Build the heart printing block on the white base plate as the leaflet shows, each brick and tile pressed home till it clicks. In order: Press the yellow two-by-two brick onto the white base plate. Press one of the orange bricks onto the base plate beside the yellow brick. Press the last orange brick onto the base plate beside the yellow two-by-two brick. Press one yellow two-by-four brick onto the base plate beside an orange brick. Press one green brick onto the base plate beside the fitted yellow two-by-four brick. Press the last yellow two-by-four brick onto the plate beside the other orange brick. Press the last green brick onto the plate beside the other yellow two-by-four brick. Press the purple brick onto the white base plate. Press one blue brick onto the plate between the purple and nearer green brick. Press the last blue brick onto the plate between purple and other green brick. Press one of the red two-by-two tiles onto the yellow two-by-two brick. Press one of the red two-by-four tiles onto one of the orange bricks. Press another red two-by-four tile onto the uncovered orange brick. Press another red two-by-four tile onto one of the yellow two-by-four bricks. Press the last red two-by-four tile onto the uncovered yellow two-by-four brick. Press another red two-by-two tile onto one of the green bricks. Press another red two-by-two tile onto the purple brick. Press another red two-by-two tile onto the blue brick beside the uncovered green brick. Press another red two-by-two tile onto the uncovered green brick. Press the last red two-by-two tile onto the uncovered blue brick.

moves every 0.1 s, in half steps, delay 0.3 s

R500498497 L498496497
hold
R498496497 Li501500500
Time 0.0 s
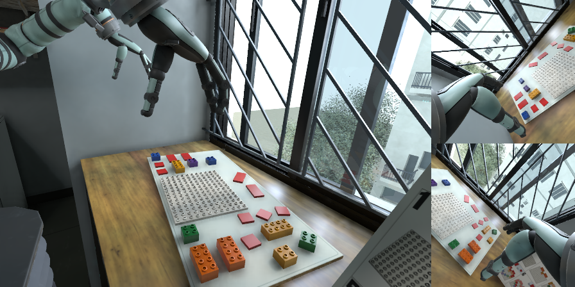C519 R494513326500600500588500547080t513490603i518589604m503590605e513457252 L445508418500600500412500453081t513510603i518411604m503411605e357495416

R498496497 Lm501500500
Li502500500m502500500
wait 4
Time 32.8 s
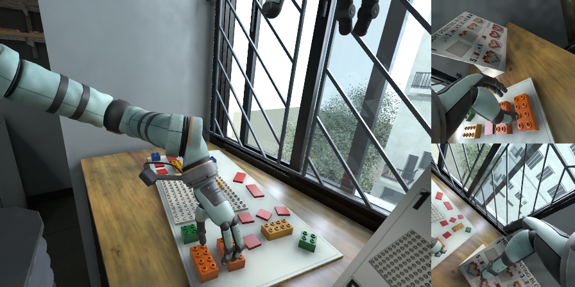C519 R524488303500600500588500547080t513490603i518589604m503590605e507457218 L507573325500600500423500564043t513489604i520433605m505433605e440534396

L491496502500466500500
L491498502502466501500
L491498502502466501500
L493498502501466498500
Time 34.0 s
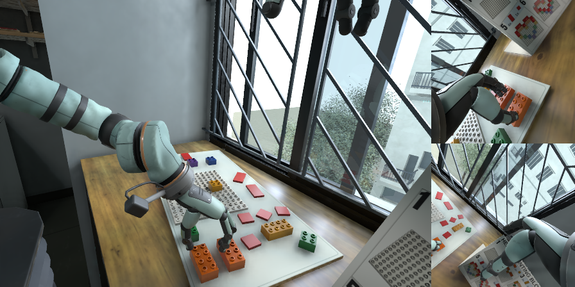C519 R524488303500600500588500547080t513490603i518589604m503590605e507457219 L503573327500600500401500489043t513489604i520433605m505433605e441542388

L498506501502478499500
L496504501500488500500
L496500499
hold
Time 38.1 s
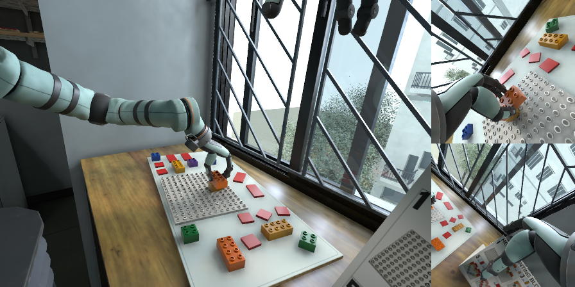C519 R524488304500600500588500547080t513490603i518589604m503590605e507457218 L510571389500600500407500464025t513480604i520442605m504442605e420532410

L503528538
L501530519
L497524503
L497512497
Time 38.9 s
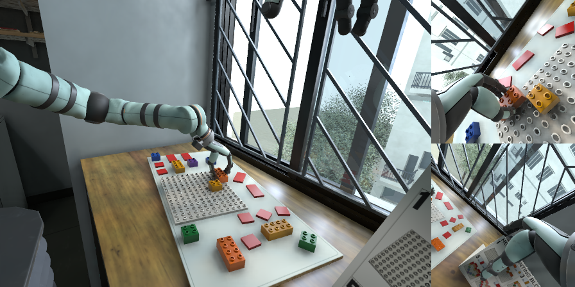C519 R524488304500600500588500547080t513490603i518589604m503590605e507457218 L512578408500600500406500465025t513480604i520442605m504442605e416532412

L499500496500502500500
L498500493
L496500493500502500500
L495502494
L497504497
L497508497
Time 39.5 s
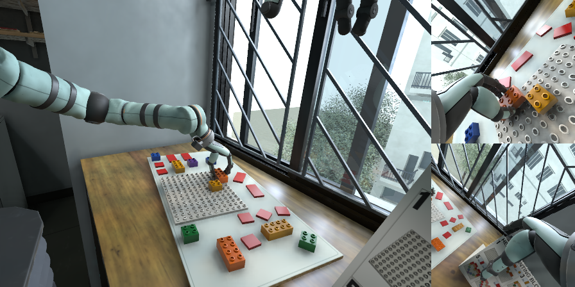C519 R524488304500600500588500547080t513490603i518589604m503590605e507457219 L512578407500600500406500466025t513480604i520442605m504442605e416532412

L497514497
L496518499
L498522499
L498526499
L496528499
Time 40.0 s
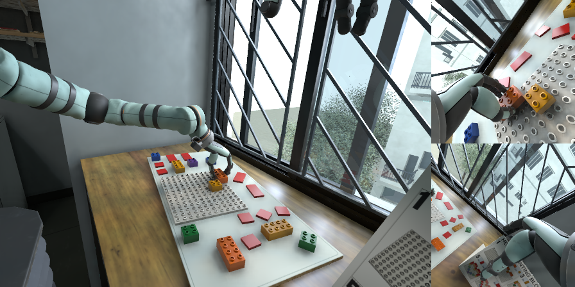C519 R524487303500600500588500547080t513490603i518589604m503590605e507457219 L512579406500600501406501467025t513479604i520442605m504442605e416532412

hold
hold
hold
hold
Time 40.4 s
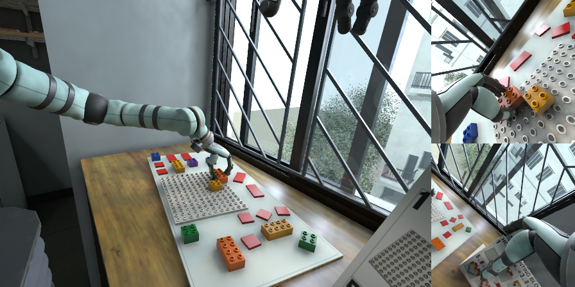C519 R524487303500600500588500547080t513490603i518589604m503590605e508457219 L512580406501600501406501467025t513480604i520442605m504443604e416533412

L496508501
L496496499t503474491i499513497m501512496e501492504
L496496499t501491498i500505499m500504499
Lt500501500i499500500m499500500
Li499499500m499499500
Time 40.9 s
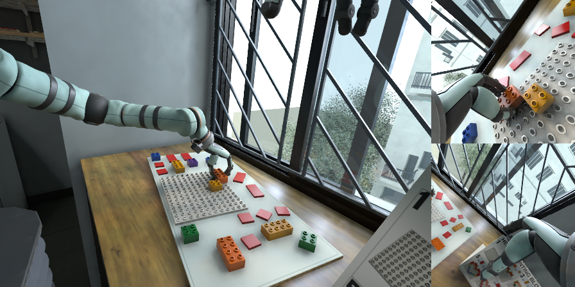C519 R524488303500600500588500547080t513490603i518589604m503590605e508457219 L512580406500600501406500467025t513480604i520442605m504443604e416533412

Lt499501500i500498500m500498500
Lt500502500i500498500m500498500
Lt500506500i500495500m500495500
Lt500504500i500494500m501494500
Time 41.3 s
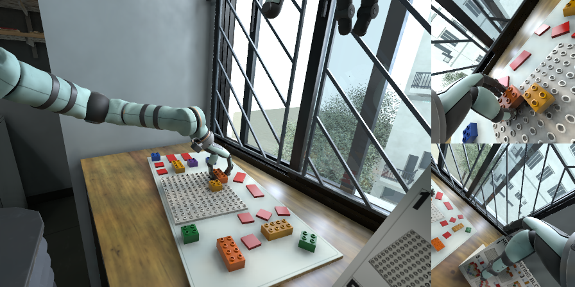C519 R524487303500600500588500547080t513490603i518589604m503590605e507457218 L512580406500600500406500467030t513483604i519440605m504440605e416532413

Lt500502500i500497500m501496500
L498496499i501500500m501500500
hold
L498492499t500499500i500501500
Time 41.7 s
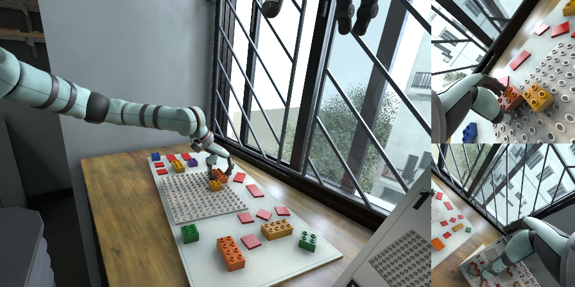C519 R524487304500600500588500547080t513490603i518589604m503590605e507457218 L512580406500600500406500467040t513487604i520434605m505435605e416532412

L498488499t500497500i500503500m500502501
Lt500495500i500505500m500504501
Lt500495500i500505500m500504500
Lt500495500i500505500m500505500
Lt500496500i499500500m500505500
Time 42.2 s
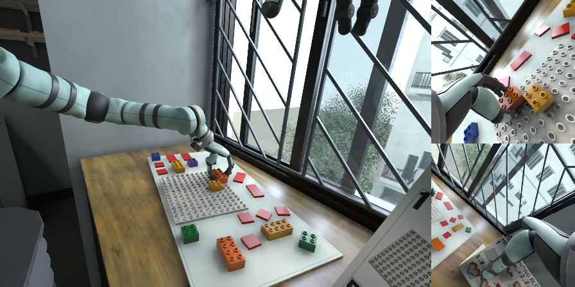C519 R524488304500600500588500547080t513490603i518589604m503590605e507457218 L512579407500600500406500467037t513486604i520436605m505436605e416531413

Lt499500500i500501500m500501500
Lt501488497i499507499m500505498
Lt502475492i499514497m500511495
Lt504466486i498518494m500516493
hold
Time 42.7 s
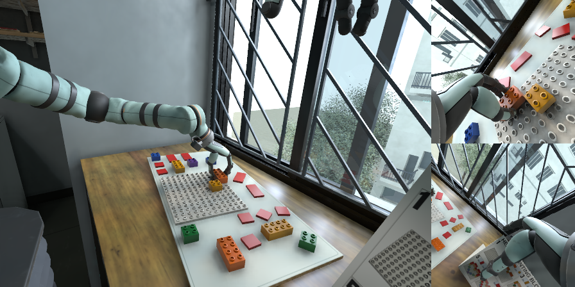C519 R524488304500600500588500547080t513490603i518589604m503590605e507457218 L512578407500600500406500467028t513481605i520440606m505441606e416531413

L499496498i498519494m499517493
Lt503467486i498518494
hold
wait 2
L499496498
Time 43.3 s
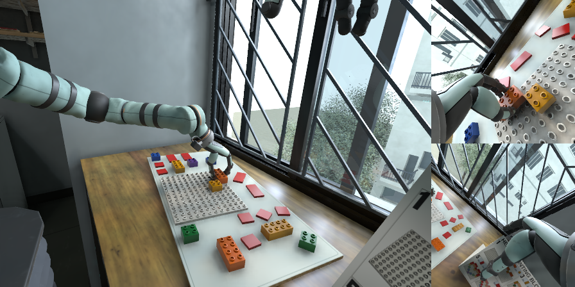C519 R524488304500600500588500547080t513490603i518589604m503590605e507457218 L512578407500600500406500467025t513480604i521441605m506442605e416531413

hold
L501496498
hold
L499496498
hold
L498498499
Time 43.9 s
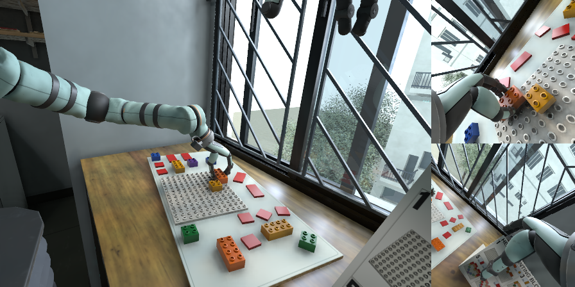C519 R524488304500600500588500547080t513490603i518589604m503590605e507457218 L512578406500600500406500467025t513480604i521442605m506442605e416531413

L498500499
hold
L499500498
L499502498
